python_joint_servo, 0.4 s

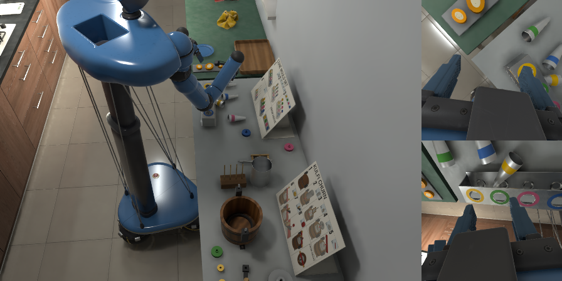R joints -10 22 92 24 -110 58, 544 -47 198, -2 39 -92, -62 -72 -29, 55. L joints 0 10 115 0 -100 0, 555 216 226, 42 0 -91, 0 -100 0, 94. Torso joints 744. Base. Camera -688 -1220 1587, 46 48 -75, 72 -69 0
right.servo_j([-0.173, 0.387, 1.612, 0.424, -1.919, 1.006])
right.gripper.move(0.055)
left.servo_j([0.000, 0.172, 2.011, 0.000, -1.744, 0.002])
left.gripper.move(0.094)
torso.move(0.744)
base.move(0.000, 0.000, 0.000)

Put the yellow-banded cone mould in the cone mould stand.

right.servo_j([-0.142, 0.382, 1.614, 0.453, -1.929, 0.684])
